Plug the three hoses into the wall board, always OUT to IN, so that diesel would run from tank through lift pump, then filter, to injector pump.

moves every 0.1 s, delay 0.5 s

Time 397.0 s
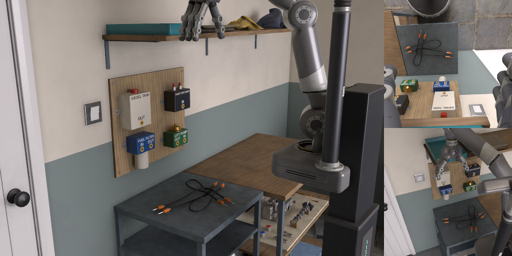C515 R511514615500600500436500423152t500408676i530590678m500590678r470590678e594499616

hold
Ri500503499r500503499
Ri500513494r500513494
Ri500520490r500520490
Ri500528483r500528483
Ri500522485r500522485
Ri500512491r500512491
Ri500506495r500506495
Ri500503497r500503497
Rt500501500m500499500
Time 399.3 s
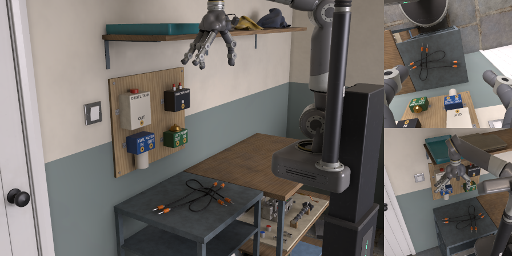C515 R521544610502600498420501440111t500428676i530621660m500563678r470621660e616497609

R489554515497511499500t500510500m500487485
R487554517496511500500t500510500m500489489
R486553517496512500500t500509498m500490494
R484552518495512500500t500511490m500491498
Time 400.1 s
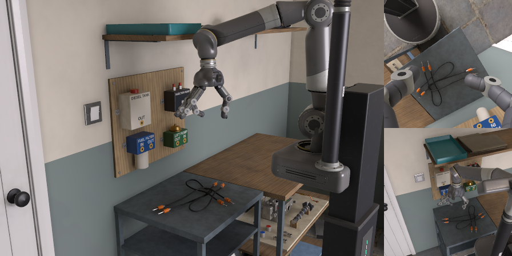C515 R515591619504599489405501470064t500446676i530621660m500533662r470621660e607497614

R477546524494511501500t500507499
R476546524494512502500t500505500
R476545523494511502500t500506501
R476545523495511502500t500503500m500498499
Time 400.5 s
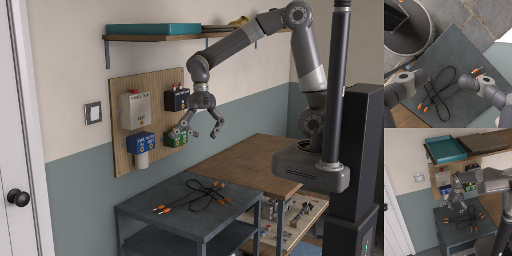C515 R508614627503598480401501489040t500461664i530621660m500525660r470621660e591500622

R475545523496511503500t500506498i500501499m500492496r500501499
R476544522497511503500t500501500i500504497m500498500r500504497
R476543521498510503500t500504498i500501499m500494498r500501499
R476542520499510504500t500501501i500504496m500505502r500504496
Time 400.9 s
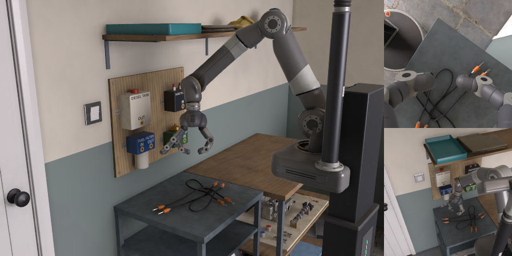C515 R498635636498595470400501508028t500470657i530621660m500522660r470621660e574509635

R476541519499510503500
R477539518500510503500m500505502
R477539517501509503500
R479536516501508503500
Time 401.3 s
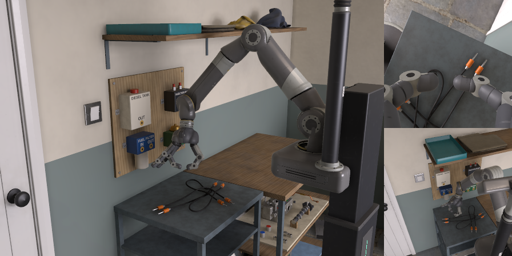C515 R487655646491593464403500525018t500475657i530621661m500517658r470621661e560521648

R481533514501508503500
R485525511501506502500
R489517508501504502500
R493509505
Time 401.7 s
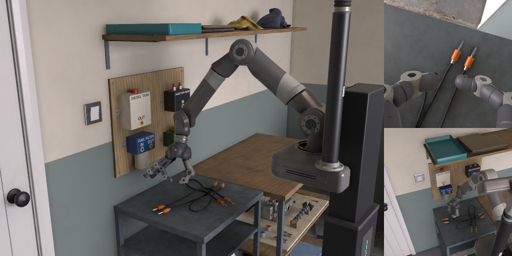C515 R477673654483592464408498540021t500476658i530624657m500521660r470624657e550536657

hold
hold
R500500500
hold
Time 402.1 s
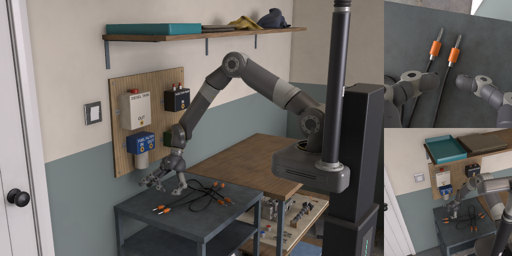C515 R469688659477591467414496550022t500476658i530625657m500521660r470625657e544548661

R498502497
R495506493500501500500
R492511487500503500500
R488515482500503500500
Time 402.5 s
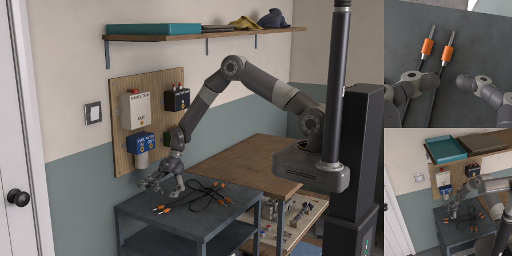C515 R467690661475591468415495552022t500476658i530625657m500521660r470625657e543550662

R489516485500503500500
R493513493500503500500
R496508500500505500500
R495503506500508500500
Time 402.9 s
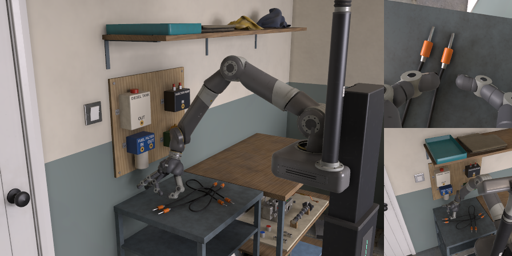C515 R466691659475591468415495552022t500476658i530625657m500521660r470625657e542551662

R493501508500510500500
R493503509500511500500
R494505509500511501500
R494506509501510501500
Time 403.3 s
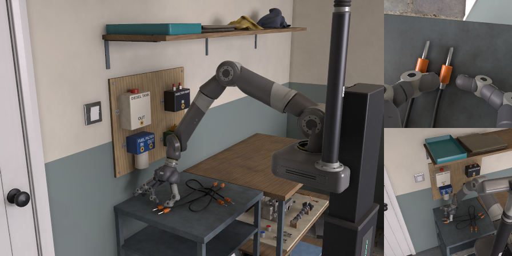C515 R462698653474591469417495556022t500476658i530625657m500521660r470625657e538556659

R495506510501510500500
R495503510500510500500
hold
R501501498500498500500
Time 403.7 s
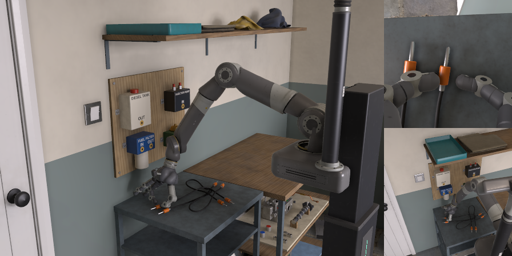C515 R459699657470591473426496568022t500476658i530625657m500521660r470625657e537557659

R502503495500495500500
R502506497
R501506499r500499501
R501506499t500498502
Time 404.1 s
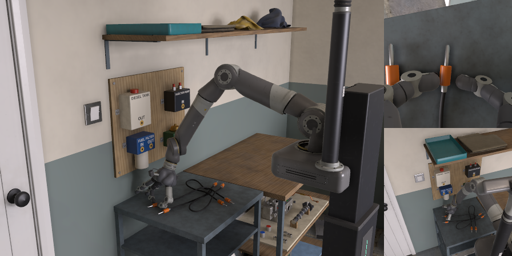C515 R456701661465591478438495578021t500476657i530625657m500521660r470625656e536558659

Rt500497503r500498502
hold
hold
Rt500503502m500495500
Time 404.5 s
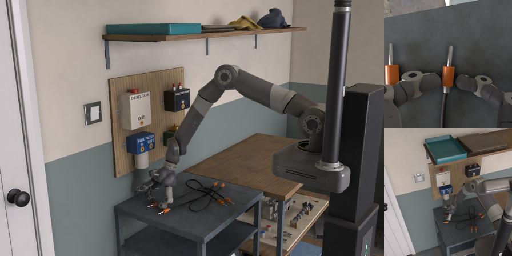C515 R457702660466591477436495577020t500478656i530625657m500521660r470626656e536559659

Rr500499501
hold
Rt500502502m500495500
hold
Rt500500501i500499501m500495498r500497503
Rt500507496i500494505m500485491r500493506
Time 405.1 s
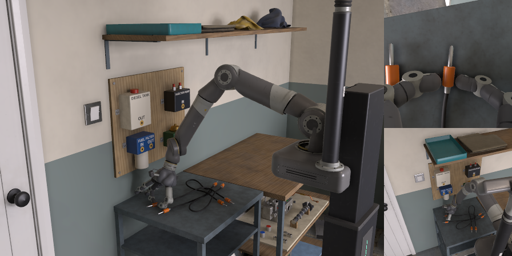C515 R457702660466591478436495577017t500479656i530625657m500519660r470626655e536559659

Rt500513493i500493506m500476484
Rt500515492i500492506m500476483r500493506
Rt500516493i500492506m500474484r500493506
Ri500492506r500493506
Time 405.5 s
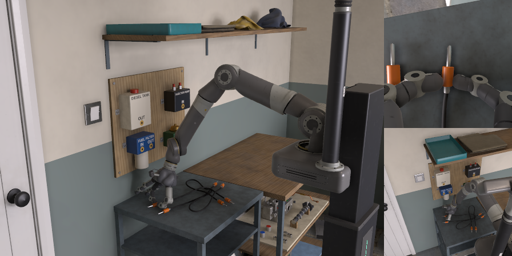C515 R457702660466591477436495577011t500481656i530625657m500516660r470626655e536559659

Rt500516492i500492505
R501503500i500492505m500474483r500493506
R501500500i500492505
R501495500i500492505m500474482r500493506
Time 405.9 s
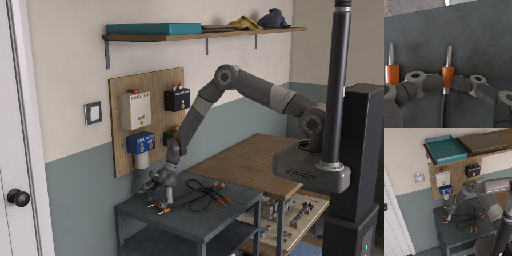C515 R457702660466591478436494577008t500482655i530617663m500514658r470625656e536559659

R501488499i500492505r500493506
R502484500i500492504r500492506
R502483501t500513493i500493503m500478486r500492506
R502486502t500509495i500493503m500483490r500492506
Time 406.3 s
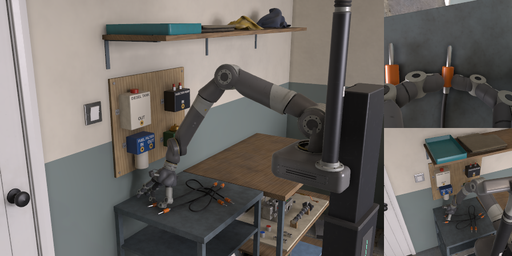C515 R457702660466591478436494576008t500482656i530607669m500514659r470624657e536559659

R502490502t500506497i500493503m500488493r500492505
R501495501i500497501r500492505
R501498500r500492505
Ri500502499r500492505
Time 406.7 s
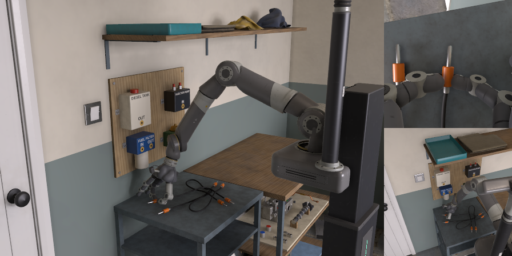C515 R457696660466591478436495576008t500483656i530598675m500514660r470615664e538555658

R500500500
Ri500502499r500497501
R503499501499501499500
R508498501497503498500
